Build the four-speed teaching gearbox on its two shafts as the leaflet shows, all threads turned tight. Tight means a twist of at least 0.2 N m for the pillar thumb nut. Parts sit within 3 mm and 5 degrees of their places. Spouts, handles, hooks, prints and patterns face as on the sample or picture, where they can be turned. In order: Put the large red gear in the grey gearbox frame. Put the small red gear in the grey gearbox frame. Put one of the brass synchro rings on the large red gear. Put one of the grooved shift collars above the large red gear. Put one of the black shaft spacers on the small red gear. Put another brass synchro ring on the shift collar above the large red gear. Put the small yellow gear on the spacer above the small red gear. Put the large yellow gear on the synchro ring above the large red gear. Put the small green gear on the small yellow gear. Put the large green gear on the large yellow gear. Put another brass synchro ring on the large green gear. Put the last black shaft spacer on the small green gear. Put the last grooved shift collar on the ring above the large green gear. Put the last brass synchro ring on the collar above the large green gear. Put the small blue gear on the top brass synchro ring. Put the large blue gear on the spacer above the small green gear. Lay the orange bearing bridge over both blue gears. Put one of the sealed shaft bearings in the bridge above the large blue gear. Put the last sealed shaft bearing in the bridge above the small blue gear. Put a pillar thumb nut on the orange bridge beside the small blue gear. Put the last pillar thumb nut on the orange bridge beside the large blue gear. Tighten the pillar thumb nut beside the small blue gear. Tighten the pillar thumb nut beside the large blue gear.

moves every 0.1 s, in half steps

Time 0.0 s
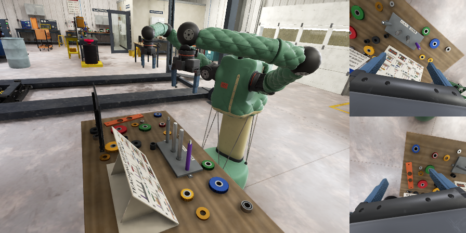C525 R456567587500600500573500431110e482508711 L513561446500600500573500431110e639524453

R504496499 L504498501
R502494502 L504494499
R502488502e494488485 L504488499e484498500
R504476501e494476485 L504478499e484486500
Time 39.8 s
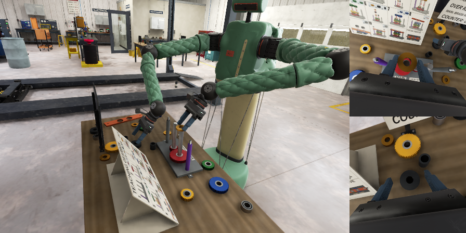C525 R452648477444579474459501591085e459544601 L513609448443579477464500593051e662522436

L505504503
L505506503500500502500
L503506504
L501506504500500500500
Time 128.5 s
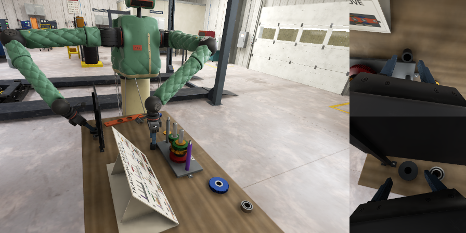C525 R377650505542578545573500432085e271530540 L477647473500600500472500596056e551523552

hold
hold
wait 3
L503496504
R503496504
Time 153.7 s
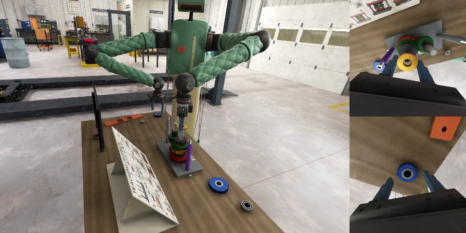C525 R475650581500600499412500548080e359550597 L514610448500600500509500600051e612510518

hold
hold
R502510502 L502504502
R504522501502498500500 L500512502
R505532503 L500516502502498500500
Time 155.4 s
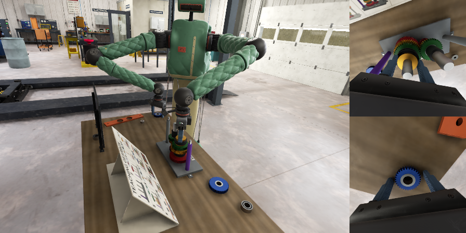C525 R476660581500600501412500547074e362556596 L514626448500600501508499600053e609520517

hold
R500496502
hold
hold
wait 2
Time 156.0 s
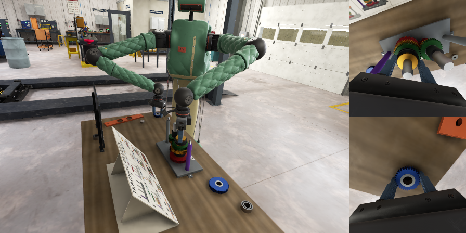C525 R475660581500600501412500547057e362556596 L514626448500600501508499600057e609519517

R502484502 L502486502
R504470499 L503470504
R507444491 L503442504
R509424480500502500500e498458488 L504424501
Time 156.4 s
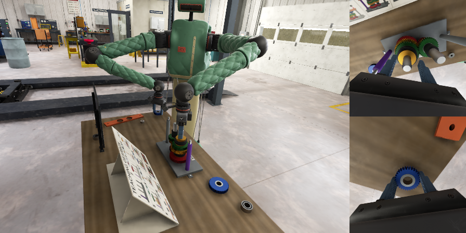C525 R476653580500600501412500547057e361553596 L514618448500600501508499600057e610516517

R516414457500504500500e506448475 L509412495500498502500
R523416436500504500500e515448463 L517418490501494504500
R527422421500504500500e520452459 L531440477499486508500
R526428415500504500500e526456458 L549468465499478510540
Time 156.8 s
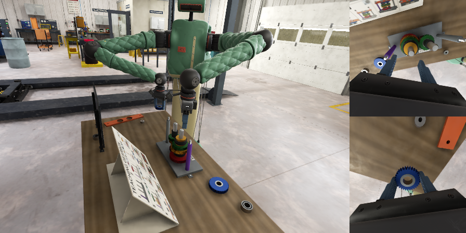C525 R480638568500600501413500550057e363543590 L517604445498600500503500600057e615509519

R528432411500506500500e530462457 L567486448500470512540
R530440411e532468457 L574500439500468512540e521526503
R527446407498504500500e536472456 L577520434498466512527
R527450405498506500500e538476456 L571536435495464511500
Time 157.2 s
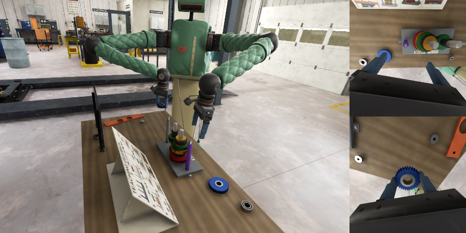C525 R485625546500600501415500553057e369535581 L533606430488599498477499597106e624511521

R527452405498506500500e540478456 L570554439495464511500
R528454403498504500500e546480453 L566560440494464513500
R530456403498504500500e550486452 L562566442492466513500
R530458401498506500500e548486455 L561568445492466513500
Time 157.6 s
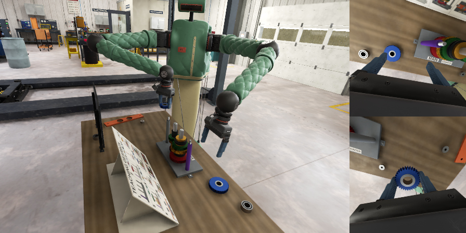C525 R491616524500600500417500556057e377530572 L547620417480598490453499588106e628522521

R528458401498506500500e554490454 L555572450490466514500
R528462401500506500500e556492454 L550578456490464512500
R530466403500504500500e560496453 L538576466491468509500
R532468400498504500500e564496452 L529572476493472507500
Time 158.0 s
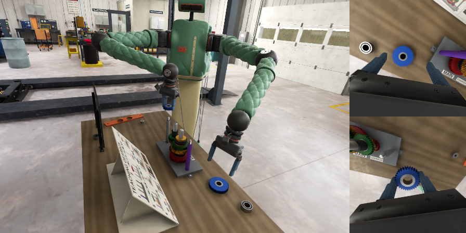C525 R498610502500600501419499559057e388526563 L557637408476595480433499574106e629533522

R532472402498506500500 L516564486493480505500
R532474402498506498500 L507556495494488501500
R534476398498504498500 L502540500
R532482400498504500500 L499522504
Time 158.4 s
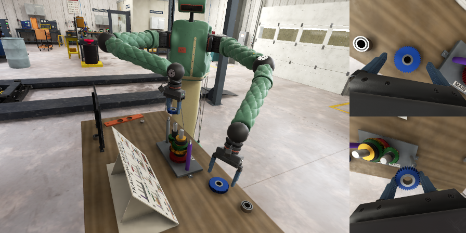C525 R505605480500600501422500562057e401526554 L559649406477594475427500569106e628541522

R532484400498504500500 L499506504500500500500
R534484398498504500500e596512454 L499498504
R532490402498504500500e599512457
R531496409498504500500
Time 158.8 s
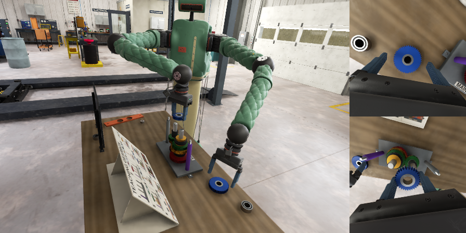C525 R512604458500600500423500564057e418526545 L559649406476594475427500569106e627542522

R524510426
R516522445498502500500
R506522471
R501518490
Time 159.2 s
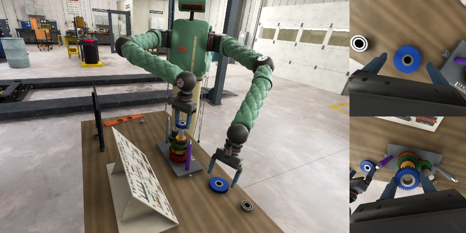C525 R515608448500600500424500565057e430529541 L559650406476594475427500569106e627541522

hold
hold
hold
R498496502
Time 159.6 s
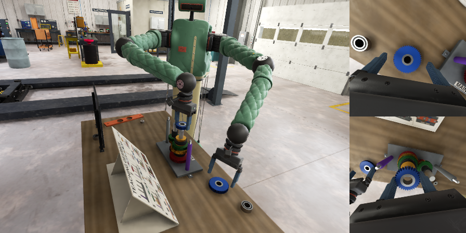C525 R515609448500600500424500565057e430530541 L559649406476594475427500569106e627541522

hold
hold
R497494505
R495494505
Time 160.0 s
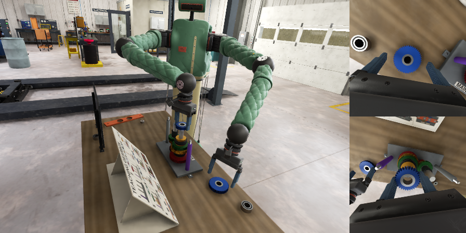C525 R515610448500600500424500565057e430530541 L559650406476594475427500569106e627541522

hold
R498494502
hold
hold
R498502502 L496506503
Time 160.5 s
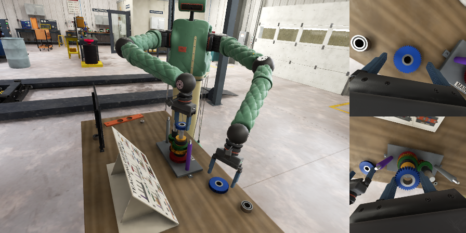C525 R515610448500600500424500565057e430530541 L559650406476594475427500569106e627541522

R499508504502502500500 L494516503
R499514504 L495530505
R498514502 L496532503
R498516502 L497528505
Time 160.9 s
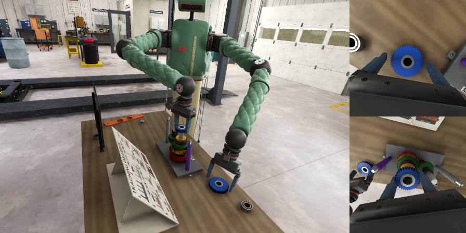C525 R515614448500600501425499566057e431532541 L558657406476594475427500569106e624546522

R499520504 L499518504
R499530504 L499506504
R498538502 L498498502
R498530502
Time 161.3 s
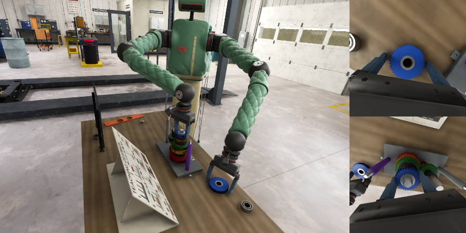C525 R515622448500600501425499566057e432536541 L558659406476594475427500569106e623548522

R498516502
R499504504
hold
R498494502
R498496502500500500510 L499494504500500500465
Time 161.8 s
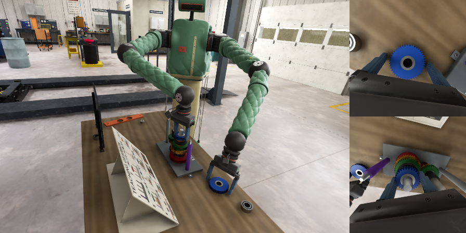C525 R515624448500600501425499566057e432538541 L558659406476594475427500569106e623548522

R498496502500500500506
hold
hold
L498494502
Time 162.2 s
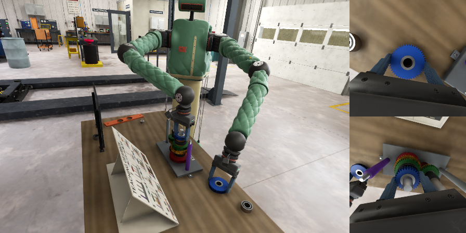C525 R515624448500600501425499566057e432538541 L558659406476594476427499569083e623548522

hold
hold
hold
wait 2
R499486504
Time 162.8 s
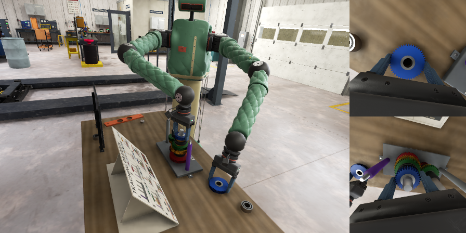C525 R515624448500600501425499566063e432538541 L558659406476594476427499569083e623549522

R499470504 L499492504
R498448502 L499482504
R497436505 L499466504
R490432512 L493436509
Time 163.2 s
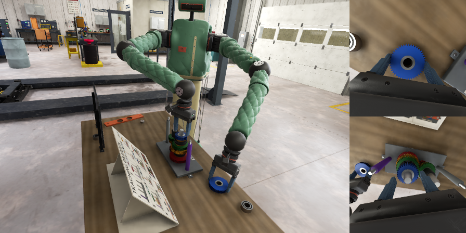C525 R515615448500600501425499566063e431533541 L558658406476594476427499569083e624547522

R479440525 L487412520498498498500
R460454546500502498500 L477394536
R441468565500502498513 L469390549
R430484577500502500500 L462396556502498500500
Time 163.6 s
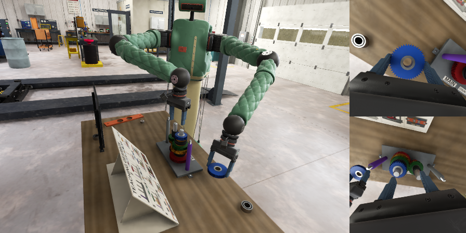C525 R507605456500600500425500567063e417528546 L554640413477594475427501568083e632532523

R427494581502502500500e426500533 L460402560502496500500e506440499
R425500582502504500500 L456408561502496498500
R425502582 L454410561502494498500
R427502581500504500500 L449416564502490498500
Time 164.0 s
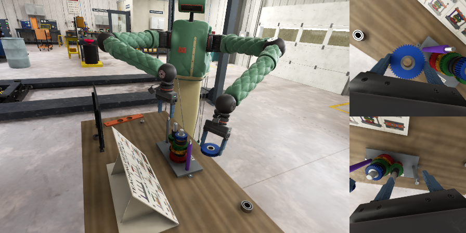C525 R494605471500600500427500568076e398525556 L547624424479595475425501566083e637515524

R427504583 L443422569502488498500
R425506584502504500500 L434428572502486500500
R425508582502504500500 L429434571502484500500
R425514582502504500500e436508558 L425440571500484500500e452458489
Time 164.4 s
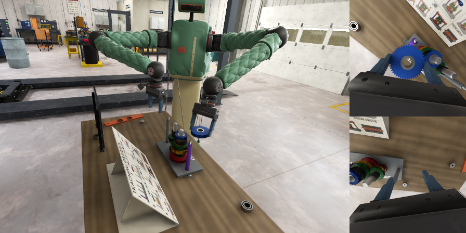C525 R477607491500600500429500570076e380526570 L533608440483595475418500557083e635502525

R426518577500504500500e440508557 L425448569498484500500e450462489
R428522575500504500500e442512559 L423460572496486503500e448472487
R427526579500504500500 L422474574496488503500e446482488
R428526577500504502500 L427486565496490503500e441494484
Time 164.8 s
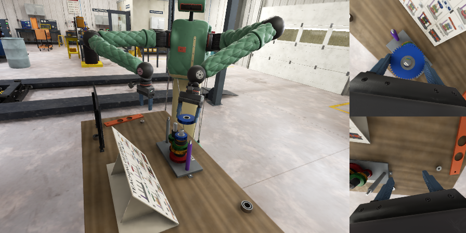C525 R461612507501600500431501572076e365526585 L517601454485595471412501548083e627492525

R428528577500504502500 L436500558496492503500e439504483
R430528575500504500500 L455518541498494502500e449516483
R432530574500504500500 L473530526e461530483
R432534576 L490530516e474534486
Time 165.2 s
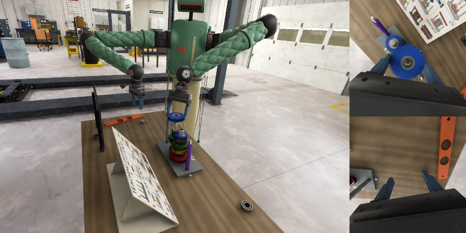C525 R446618523500600499433501574076e353529603 L506606463486594469410501544083e618492523

R436536576502502500500 L499518508e480528489
R436542576502502500500 L505506503e480520491
R436544574 Le487514494
R438550572500504500500
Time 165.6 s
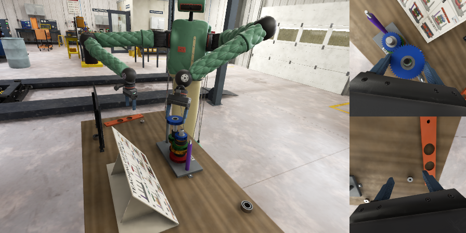C525 R432627538501600500434501575076e344531621 L506609464486594469410501544083e617494522

R437556570
R444558561500504500500
R451560554 L502492502
R467560537500502502500
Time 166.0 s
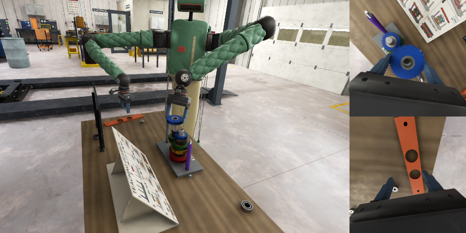C525 R420640552501600500436501577076e340535637 L506609464486594469410501544083e617494522

R479554525500502502500e502514498
R494538511
R499522504
R503508504
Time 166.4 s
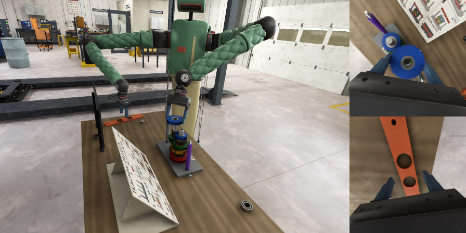C525 R417650555501600500437500578076e340537638 L506609464485594469410500544083e617494522

hold
R500496502
hold
hold
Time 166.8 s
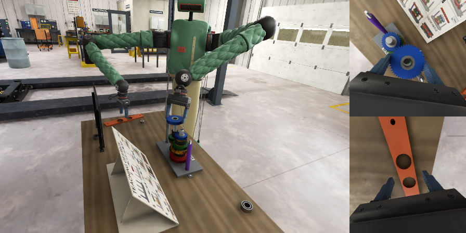C525 R417650555500600500437500578076e340537638 L506609464485594469410501544083e617494522

hold
R504496501
R506496501
R506496501
hold
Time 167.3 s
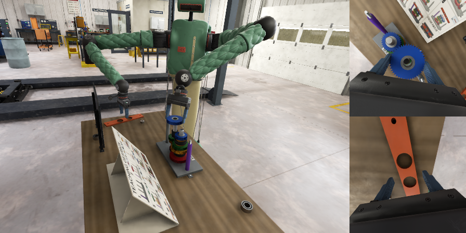C525 R417650555500600500437500577076e340537637 L506609464485594469410501544083e617494522

hold
R502508502 L505498503498498500500
R504520501 L507504503
R506530499 L507510503500500502500
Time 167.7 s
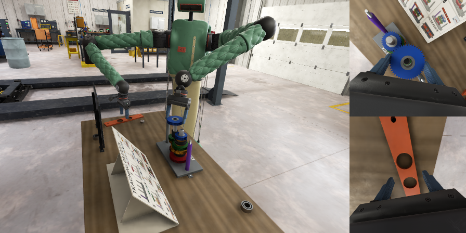C525 R417653555500600500437500577076e340538636 L506611464486594469410501543083e617495522

R506534499 L506510501
R504530501 L504514501
R503522504 L503518504
R500508502 L503528504e492550489
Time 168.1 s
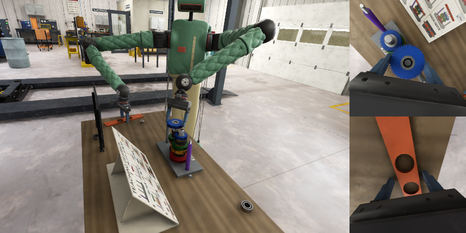C525 R418659555500600500437500578076e341541634 L507615463485594469410500544083e617498521

R502500502 L503534504e500572488
L505528503
L502514502498500502500
L502500502
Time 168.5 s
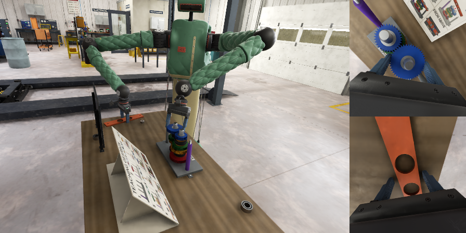C525 R418660554500600500437500578076e341542633 L507622463485594469410500544083e619507520

R500496502500500500465 L503498504500500500510
L502498502500500500506
hold
hold
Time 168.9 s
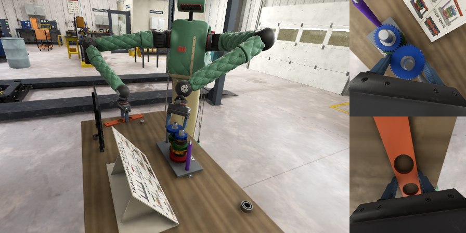C525 R418660555500600500437500578053e341542633 L507623464485594469410500544083e619507520

hold
hold
hold
hold
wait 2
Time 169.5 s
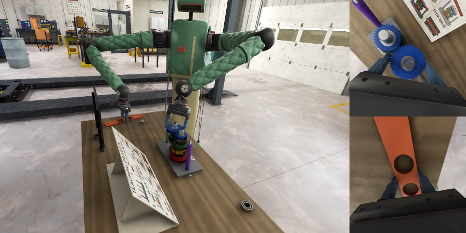C525 R418660554500600500437500578053e341542633 L507623463485594469410500544089e619507520

R502486502 L503484504
R504470501e503488490 L503470504
R511446494498496500500 L502446502
R522426483500490502500 L504430501
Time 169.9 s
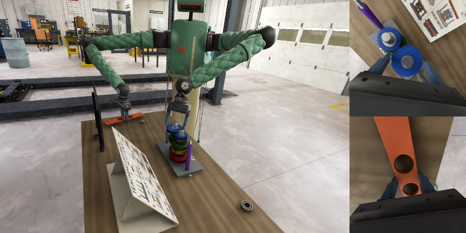C525 R418656554501600500437500577053e341539634 L507619463485594469410500544089e620504521

R540420466502484500500 L511428494498498500500e505474505
R558422451502478500500 L523438480496496503500e507480505
R564426440500474500500 L544456457494492503500e519490507
R568432438502474500500 L566472438492488503476e529504508
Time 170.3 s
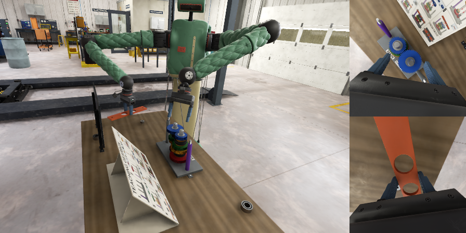C525 R429639544500600501425500566053e344535624 L511605459485593466409500541089e625498523

R569434435502472498500 L576484426488486504500e529514506
R569434435502472498500 L580490424488486504500e529518506
R569438435500472500500 L580494422488486504500e521520503
R569442431500472500500 L580498422488486504500e518526501
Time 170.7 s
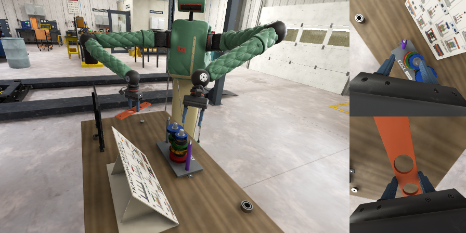C525 R442627530501600503413500550053e351531607 L527603442486590458405500532065e634498526

R571448431502470500500 L578506422488488504500e512532498
R570448427500472500500 L577512420490488503500e505538495
R570452427498474500500 L573518421490488501500e497542492
R570452427498474500500 L571524421490490501500e490546489
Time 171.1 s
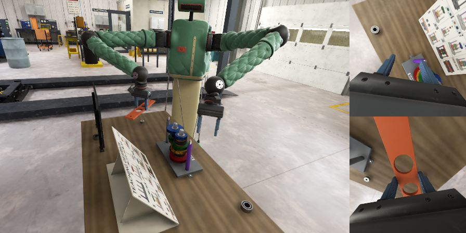C525 R457617514501600503405500531053e362527589 L543606424488586451403500523065e638503526

R573454429498472500500 L572530423490492501500e488554488
R573456429498472500500 L570532425490492501500e482554486
R572458427496472501500 L568538427490494501500e478560485
R574460425496472501500 L568538426492494501500e471564484
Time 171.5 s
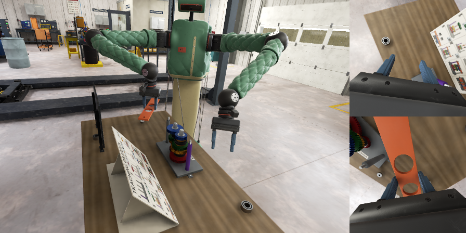C525 R472609498500600503400499510053e376524573 L557614407490583445402500518065e638511525

R574466427496472501500 L567542430494494501500e465572481
R574474427496470501500 L563548432496496501500e459578482
R576478424496470499500 L559554433496496499500
R576482424498472498500 L555558435494494499500
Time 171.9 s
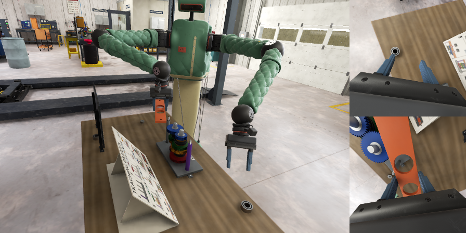C525 R488604481499600500401499488053e392522560 L571624391492581442401500514065e634523523

R576486424498472500500 L550562442494494501500
R572490427498472500500 L544562453494494501500
R569494431498474500500 L530560469
R562502439498476500500 L514552484
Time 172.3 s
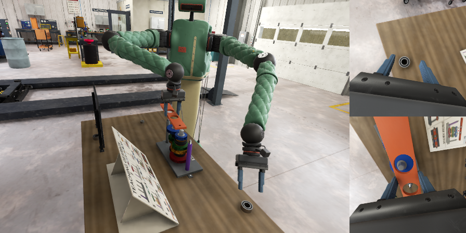C525 R504603465499600500405499468053e411523549 L581639380493580440401500510065e626538522

R548512453498482498500 L504534497
R532524467498488498500 L499520504
R514524484498494500500
R503518495 L495496507
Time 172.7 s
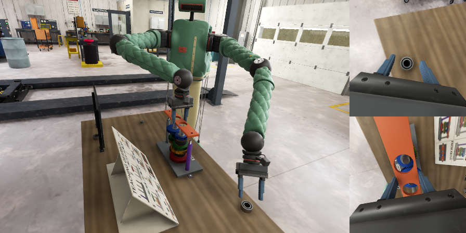C525 R512608457499600500409499458053e421527544 L582646378493579439401500510065e623544521

R500506500
hold
L499492506
R498496502500498500500
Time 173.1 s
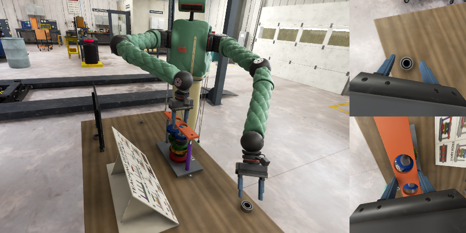C525 R512609456499600499409499458053e422528544 L582646378493579439401500510065e623544521

hold
hold
hold
hold
R497494505
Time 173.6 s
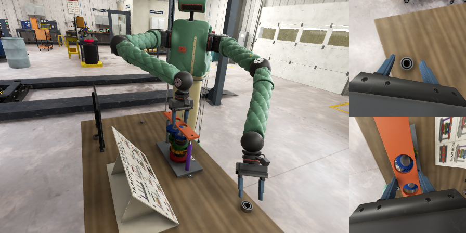C525 R512610456499600499410499457053e422528544 L582646378493579439401500510065e623544521

R495494507
R495494505
hold
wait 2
R498496502
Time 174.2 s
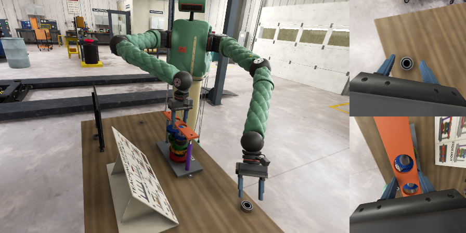C525 R512610457499600499410499457053e421528544 L582646378493579439401500510065e623544521

R498500502
R498502502502502498500
R498504500
R496506501
